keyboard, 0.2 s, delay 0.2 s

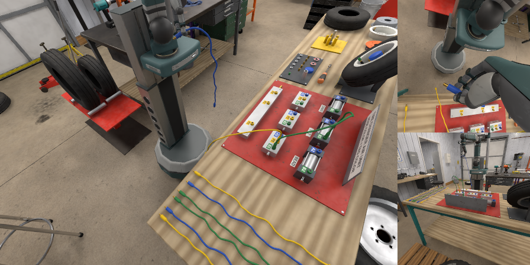R -72 241 618, 10 85 -52, -21 53 82, 2, tips 15 36 124, 25 57 126, 6 49 126. Base. Camera 1570, -7 78 62, 100 8 0

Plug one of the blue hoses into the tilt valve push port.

> d20 f33 w26 q5 x2
